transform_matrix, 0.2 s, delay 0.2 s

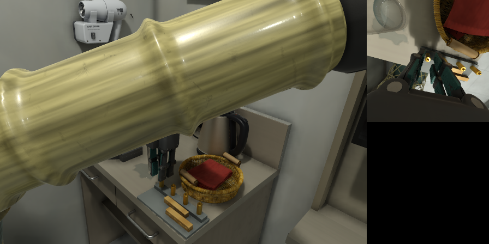R 576 -46 79, 0 0 -100, 11 -99 0, 22. Base. Camera 202 -564 528, 59 69 -42, 77 -63 5
matrix: 0.994 0.107 -0.005 0.576 0.107 -0.994 -0.005 -0.046 -0.005 0.004 -1.000 0.079; gripper: 0.022
base: 0.000 0.000 0.000

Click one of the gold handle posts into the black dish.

matrix: 0.994 0.107 -0.005 0.576 0.107 -0.994 -0.004 -0.046 -0.006 0.004 -1.000 0.045
